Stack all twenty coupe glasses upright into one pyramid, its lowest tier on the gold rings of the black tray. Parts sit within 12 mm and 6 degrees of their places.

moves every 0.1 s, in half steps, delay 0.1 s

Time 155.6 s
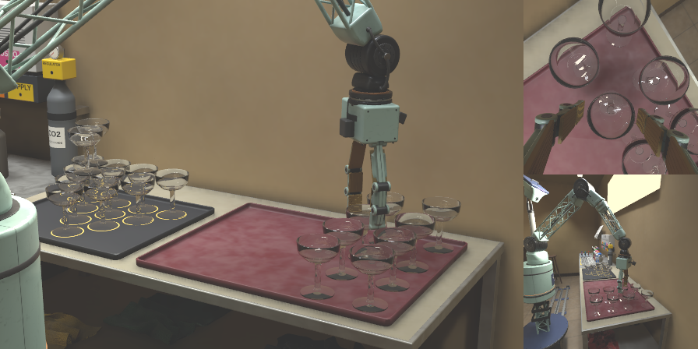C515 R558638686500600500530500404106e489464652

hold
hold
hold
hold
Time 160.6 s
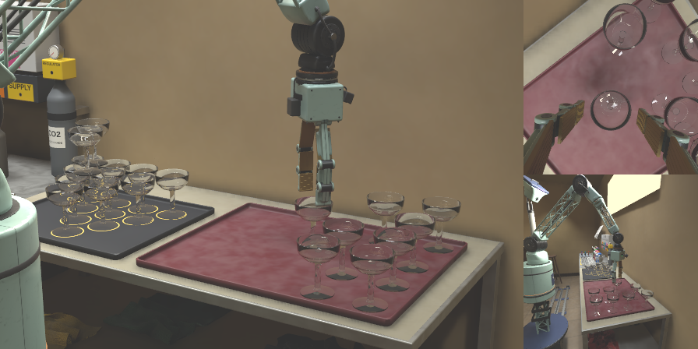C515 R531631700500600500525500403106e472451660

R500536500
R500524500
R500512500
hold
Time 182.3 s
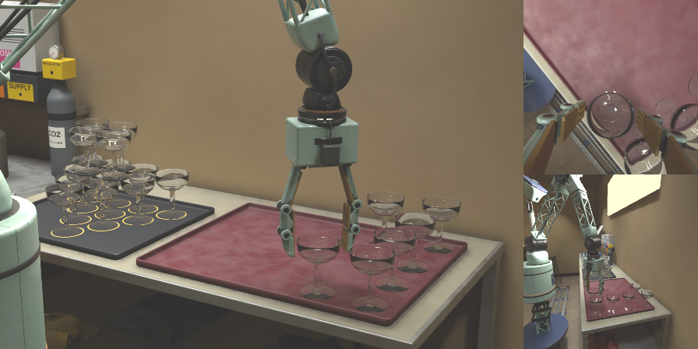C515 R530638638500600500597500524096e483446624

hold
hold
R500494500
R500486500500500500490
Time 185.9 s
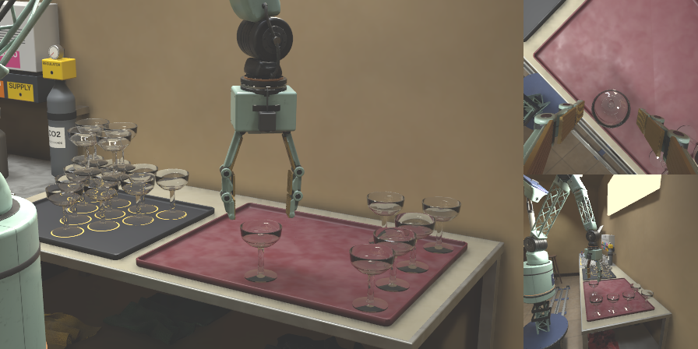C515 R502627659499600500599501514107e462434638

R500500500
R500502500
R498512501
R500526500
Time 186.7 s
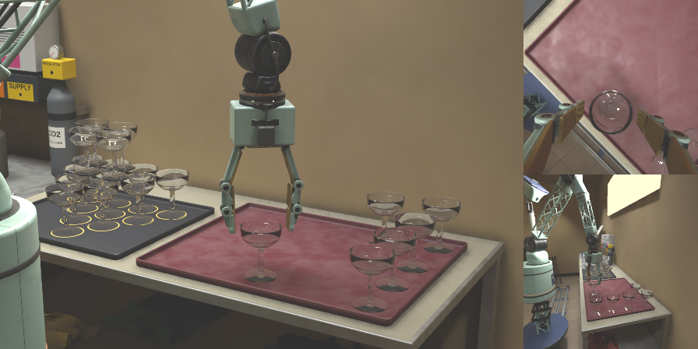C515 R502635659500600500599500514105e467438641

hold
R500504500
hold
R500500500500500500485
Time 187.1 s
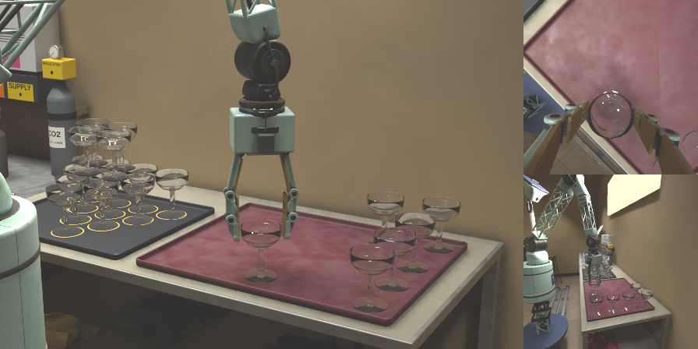C515 R502638659500600500599500514090e470441642

R500500500
hold
hold
R500498500
R500480500500500500490
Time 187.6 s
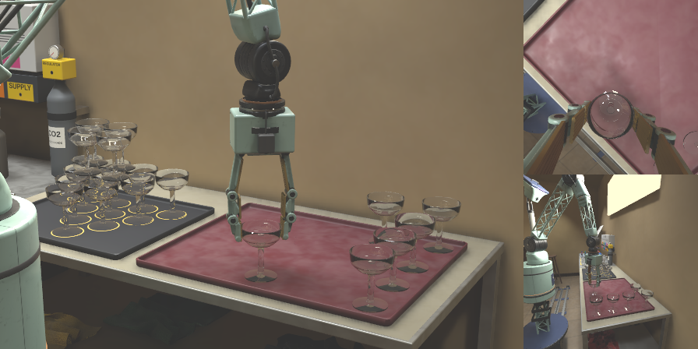C515 R502638659500600500599500514081e470441642

R498458501
R487440509
R471438522500504500500
R446444538500506500500
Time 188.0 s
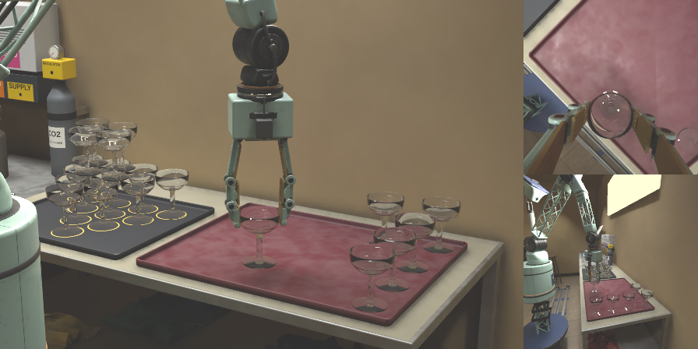C515 R501629660500600500599500514081e464436640

R428450551500508500500
R417458560501510502500
R412462563500512503500
R409466560501512504500
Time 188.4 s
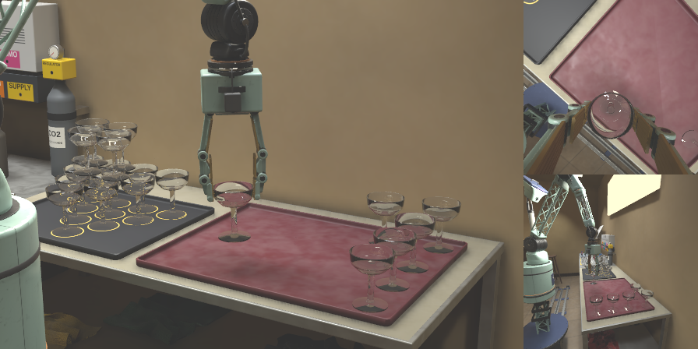C515 R486619671502600499600498507081e448427643

R406468560501512504500
R406472557504512505500
R404474556504512505500
R404476556504514505500
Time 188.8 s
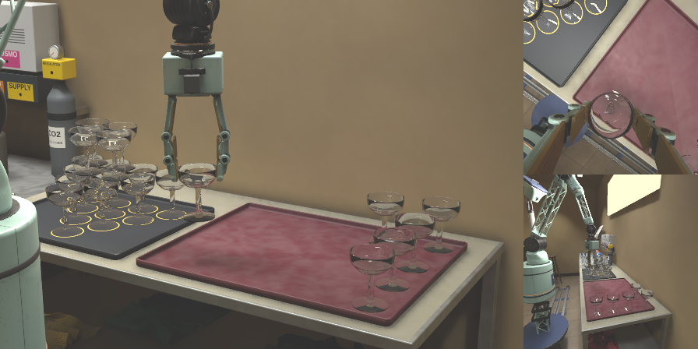C515 R466613683502600499600498498081e432421648

R402476555502514506500
R401478553501514504500
R400478552502514506500
R401480553502514506500
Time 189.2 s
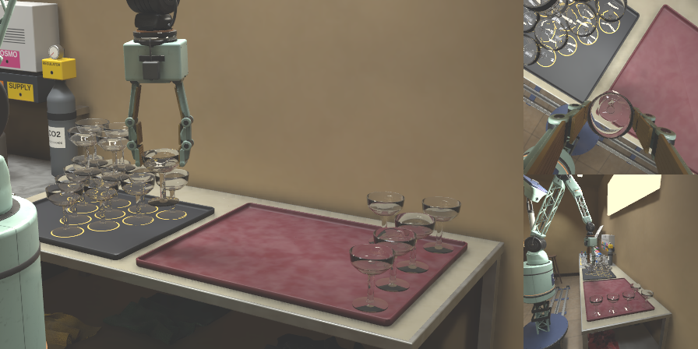C515 R446608694503600499599497488081e417418652

R402482555502514506500
R402482558502514506500
R402484561502514506500
R407486564502512506500
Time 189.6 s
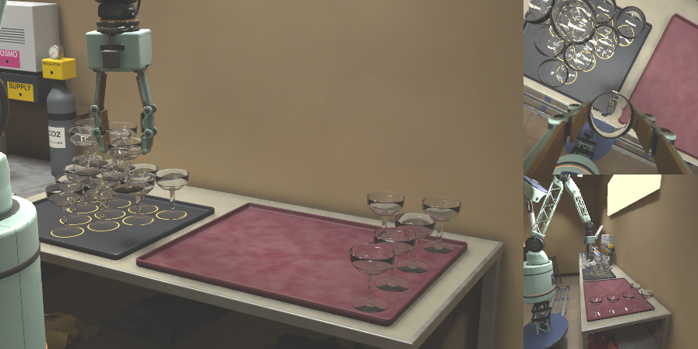C515 R426604705503600499597497478081e403415654

R408488568502512506500
R413488574502512506500
R419492580502512506500
R427496587502510506500
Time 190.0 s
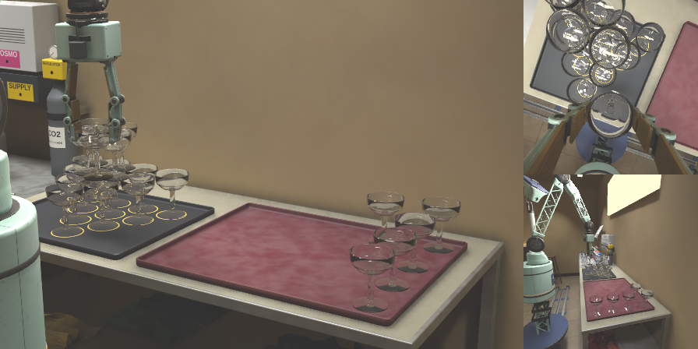C515 R407601719502600499595498469081e392416659

R438502587503508503500
R456508575503506503500
R472516553504506505500
R488514529
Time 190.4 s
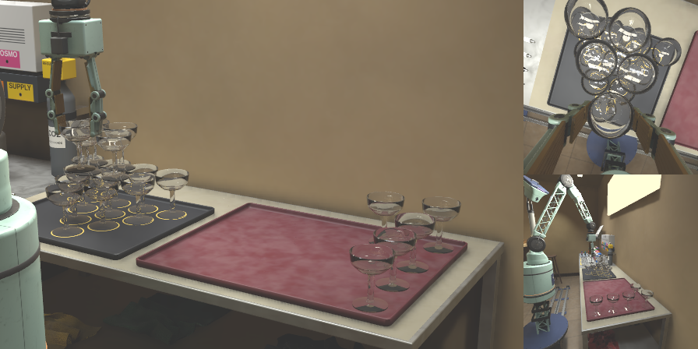C515 R396602734502600498593498464081e385420668

R496508511
hold
hold
R501514502
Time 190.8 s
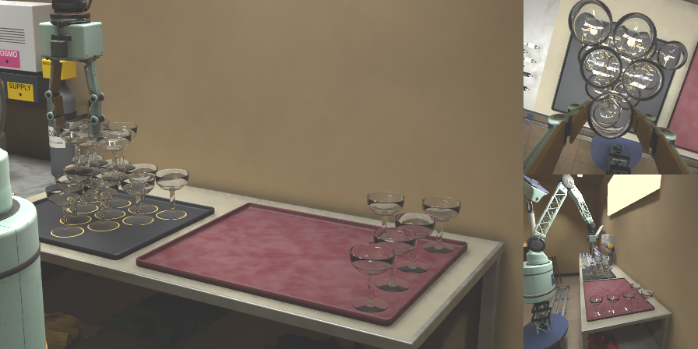C515 R395603737500600500593500463081e385421671

R503528503
R503534503
R503526500
R500518500
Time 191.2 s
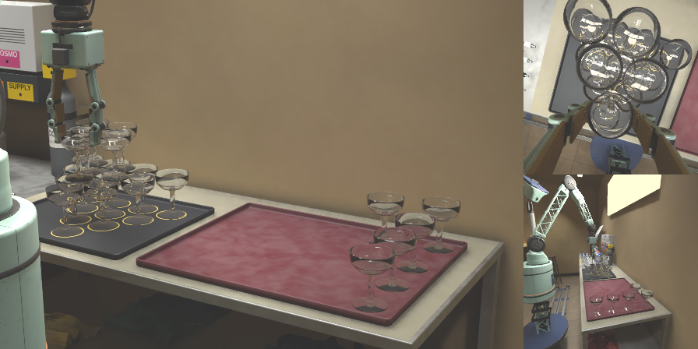C515 R395609737500600500593500463081e386423675

R500512500500500500525
hold
hold
hold
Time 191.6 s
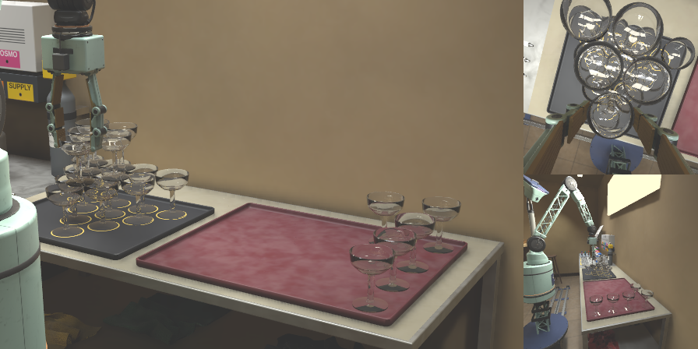C515 R395611737500600500593500463093e387425677

hold
hold
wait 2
R500478500
R503456500
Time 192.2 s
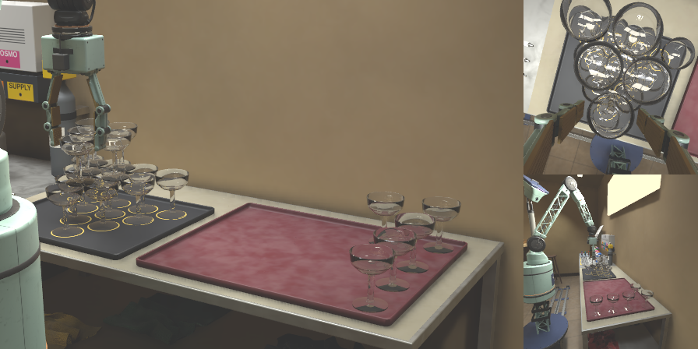C515 R395611737500600500593500463106e387425677

R517446496500502500500
R539458493500504500500
R570474490500508500500
R592486484500510500500
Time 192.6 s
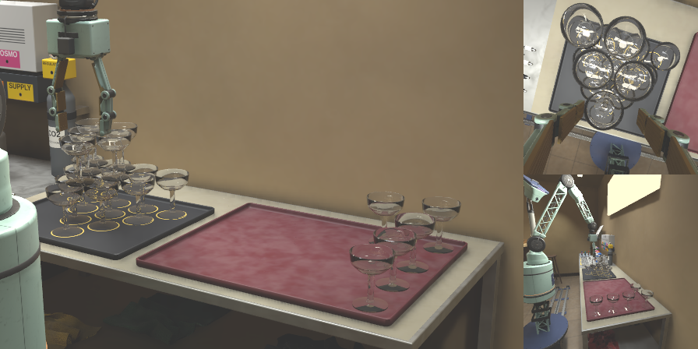C515 R400601736500600500592500461106e388420670

R608496484499512498500
R612500480499514498500
R613504482499516498500
R613508482499516496500
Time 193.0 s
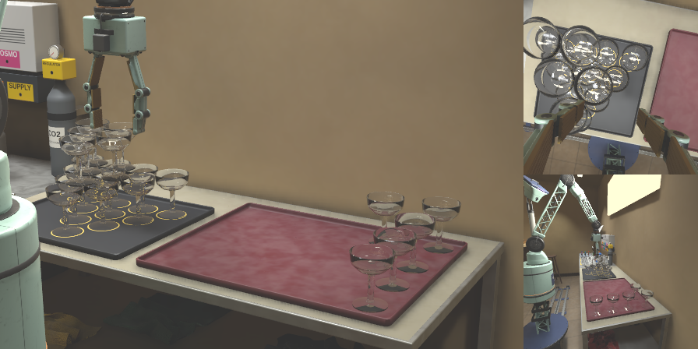C515 R422600733498600501588502453106e399420666

R612510483499518496500
R611508481499518496500
R613510482499518496500
R612514480499518496500
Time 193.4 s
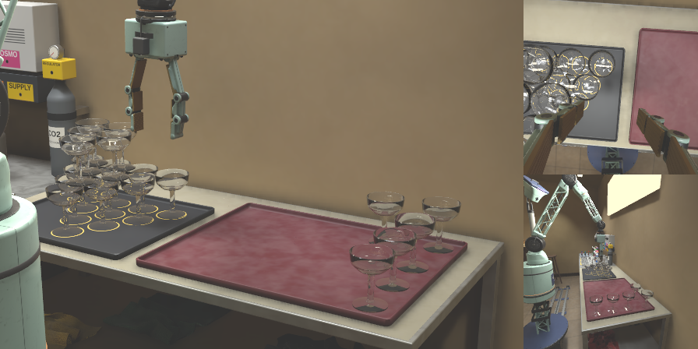C515 R445601729498600501582502442106e412423666

R611514481499518496500
R612514483498520494500
R612514483498520494500
R612516483499520496500
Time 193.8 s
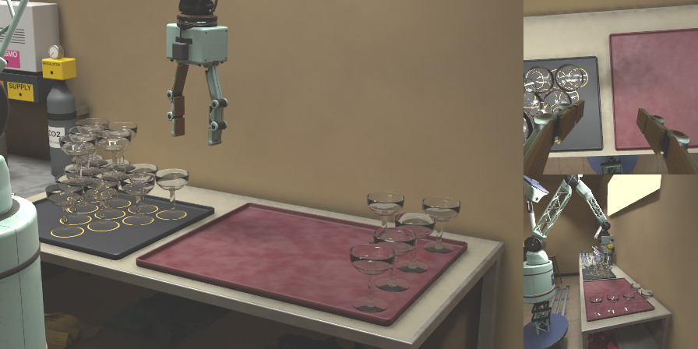C515 R468604726498600500573502432106e425427666

R611516481499520496500
R612518483500520494500
R612518483500520494500
R612518480499520496500
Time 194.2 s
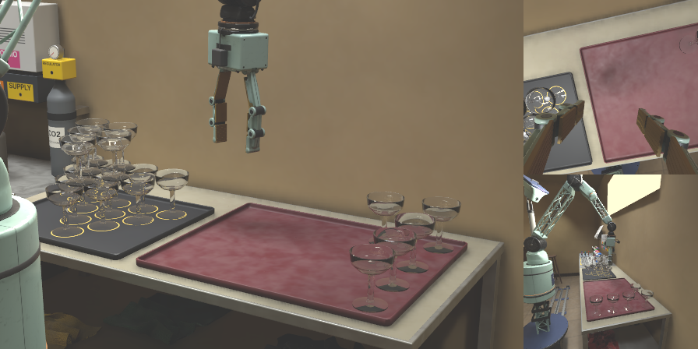C515 R491607722498600500563502422106e439432665

R612520483499520496500
R610522484499520496500
R611522481499518496500
R612522483499518496500
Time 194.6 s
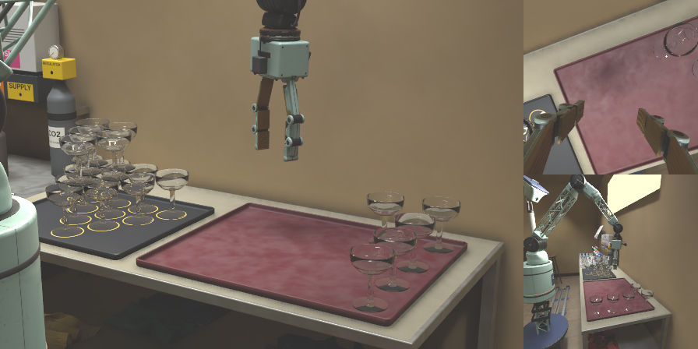C515 R514611719498600500551501414106e453440665

R609522483500518494500
R610524484500518494500
R612524483500516494500
R612526483499516496500
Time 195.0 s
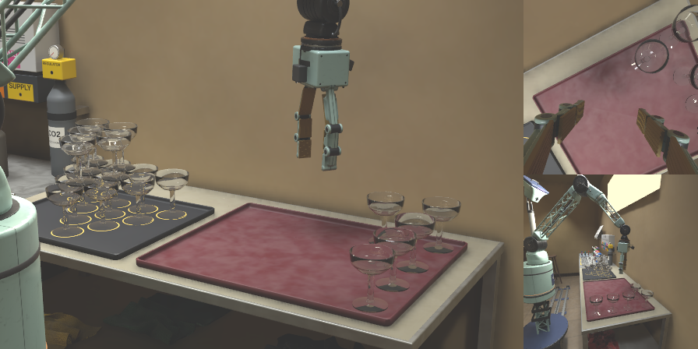C515 R536615716498600500540501408106e467449664

R609528483500516497500
R608530484500514494500
R606534485500512494500
R596534486500512494500
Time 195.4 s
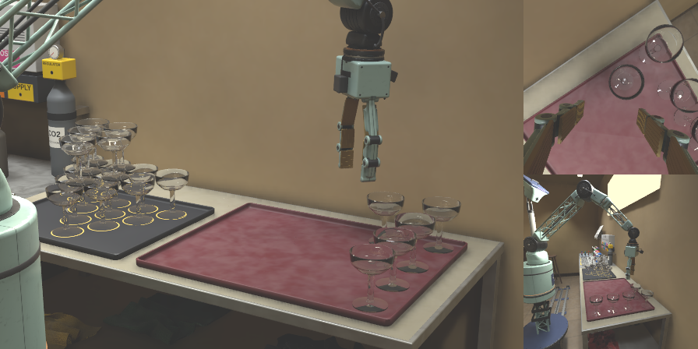C515 R559621712498600500530500405106e481461662

R575534489502510496500
R546530492
R523518499500502494500
hold
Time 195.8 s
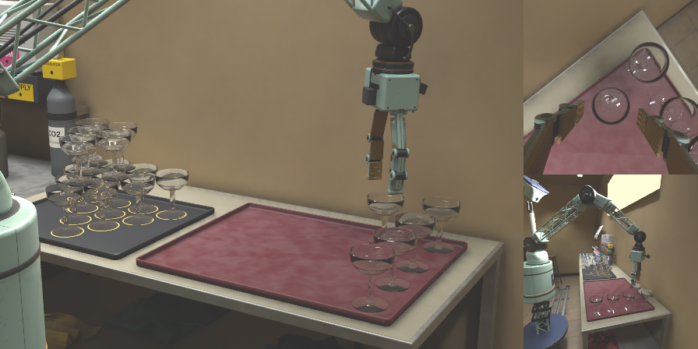C515 R572627710498600500525501403106e491472661

hold
hold
R500516500
R501530502
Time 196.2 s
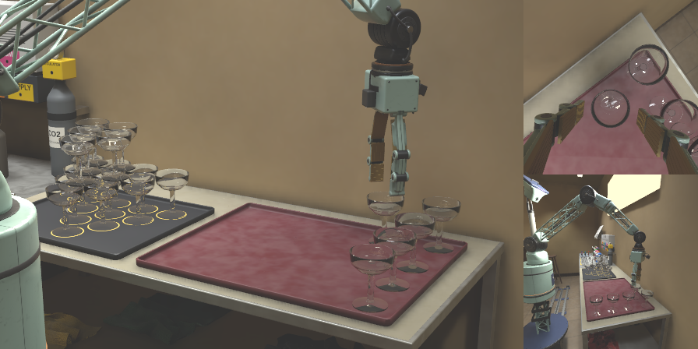C515 R573627710500600500525500403106e491472662

R501544502
R500544503500500500483
R498536501
R500526500
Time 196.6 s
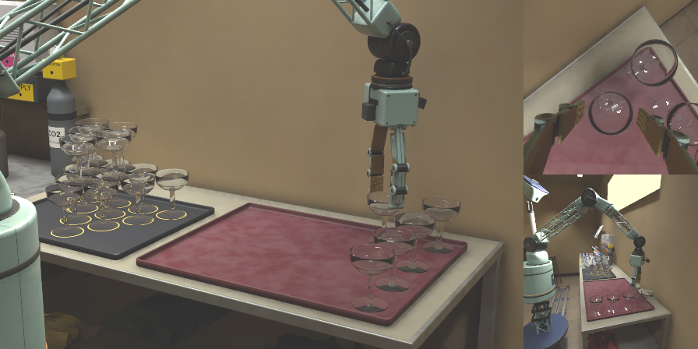C515 R573636710500600500525500403106e493477663

R500510500
hold
hold
R500500500500500500485
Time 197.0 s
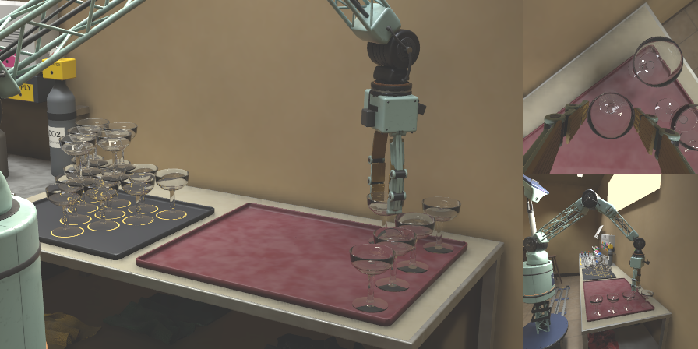C515 R573638710500600500525500403089e494479664

hold
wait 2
R500496500
R500476500500500500490
R497454503
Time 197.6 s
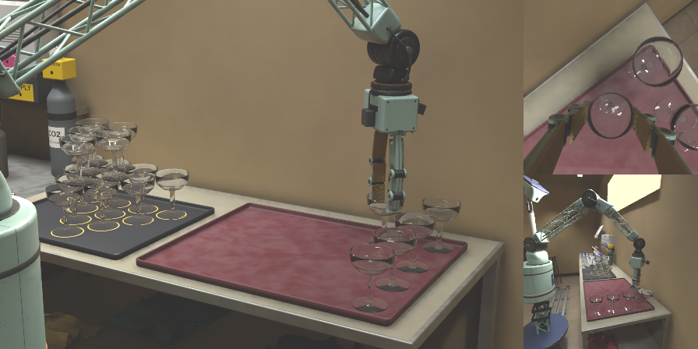C515 R573638710500600500525500403081e494478664

R482438507
R459440514500502500500
R431448525
R411452532498502501500
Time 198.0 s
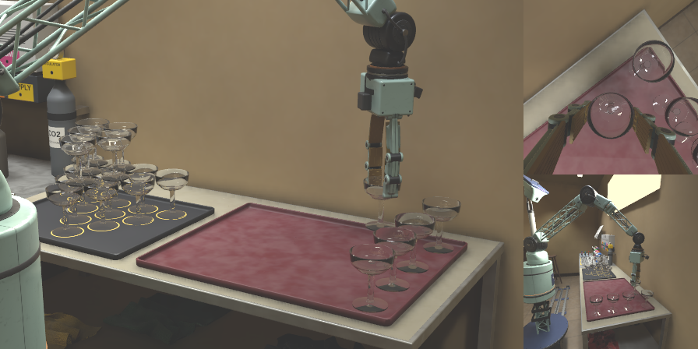C515 R569627712500600501524501403081e489470663

R401458535
R397462536498504504500
R396468539
R398472538498504504500
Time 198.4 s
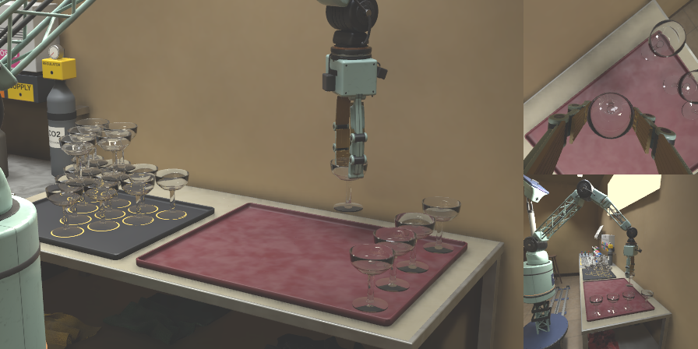C515 R549619718502600500522500403081e475458666

R397474536
R395472537500504503500
R394474539501504504500
R394476539501504504500
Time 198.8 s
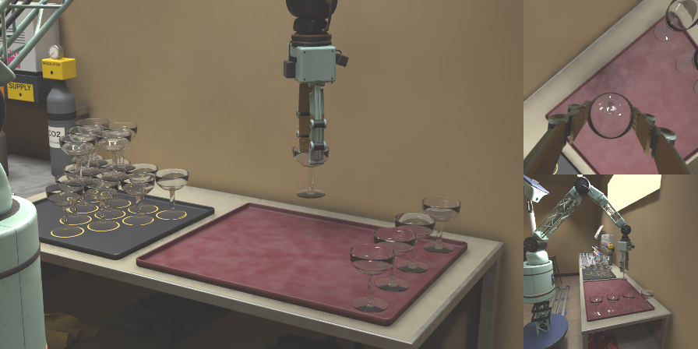C515 R528613726502600500520500402081e461448669

R395478537498504504500
R396478539498504504500
R395480540
R394482539501504504500
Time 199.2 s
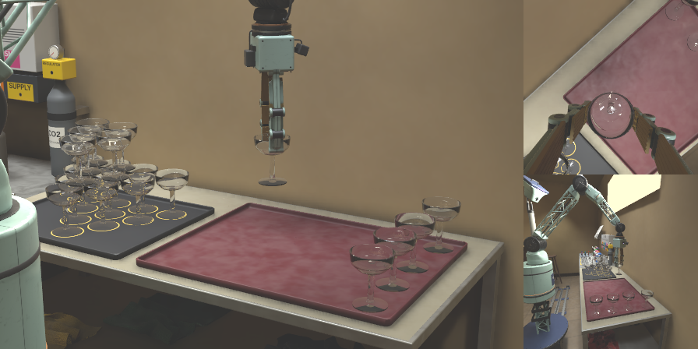C515 R506608734502600500517500401081e447441672

R394482539
R394482539500504503500
R394484539500504503500
R394486539500504503500
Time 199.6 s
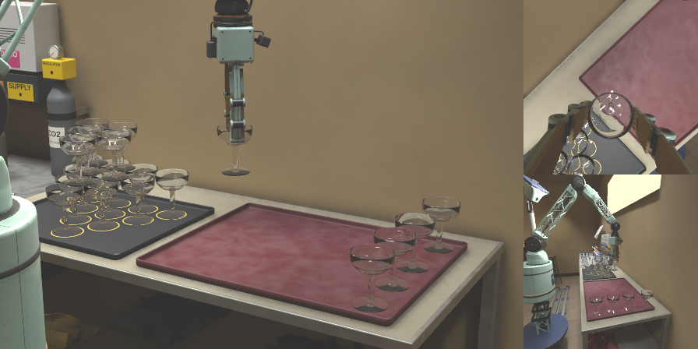C515 R484604741502600500514500401081e434436675

R395486540501504504500
R392488540
R395492540501502504500
R394492539501502504500
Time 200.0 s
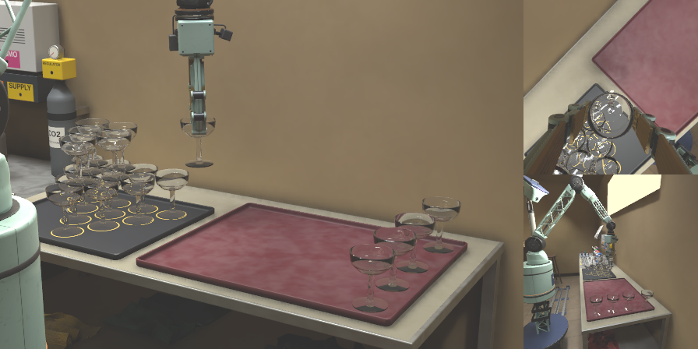C515 R462602749502600500512500401081e421432677

R396498539500504503500
R402502537
R424510528
R450516519501500504500
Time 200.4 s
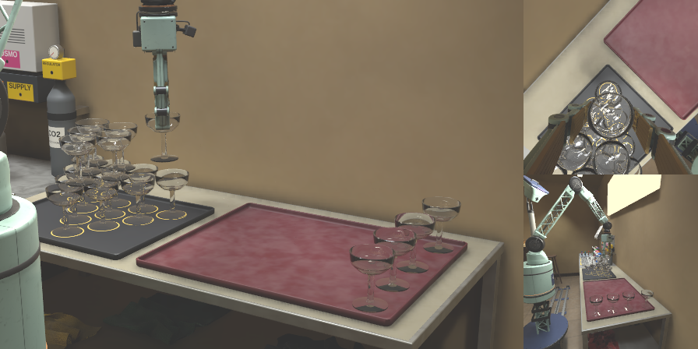C515 R441601756502600500509499400081e409431681

R477512510
hold
hold
R503500500
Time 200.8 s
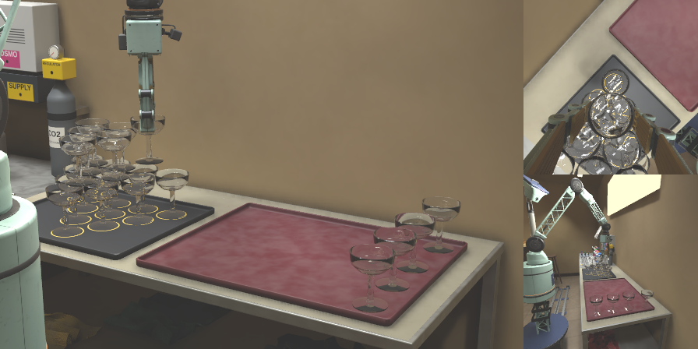C515 R434603759500600500509500400081e406432683

hold
hold
R500514500
R500528500
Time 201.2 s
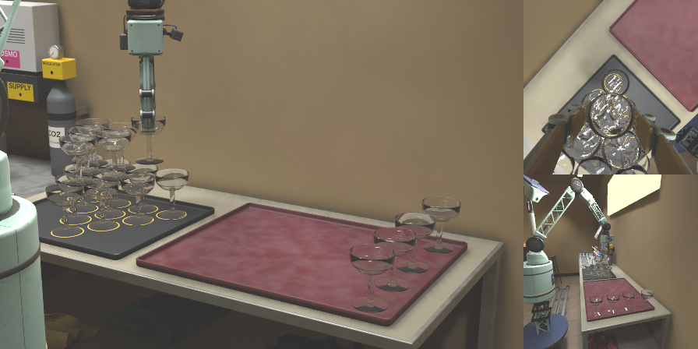C515 R434603759500600500509500400081e407432683

R500536500
R500528500
R500520500
R500512500500500500525
